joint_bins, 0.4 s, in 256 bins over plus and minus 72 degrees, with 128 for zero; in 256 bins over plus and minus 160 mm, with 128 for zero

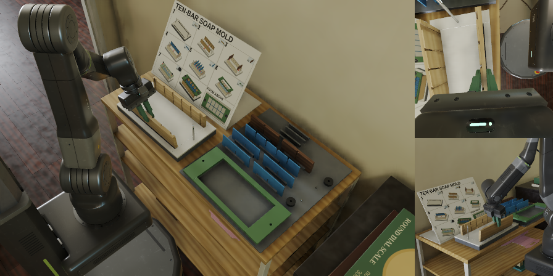R joints -46 18 119 -22 53 -32, 347 114 803, 11 -31 -94, -99 -5 -10, 12. Torso joints 291. Base. Camera -101 -710 1824, 41 47 -78, 75 -66 0

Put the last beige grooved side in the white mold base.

128 128 129 127 127 128 0 128 128 128 128
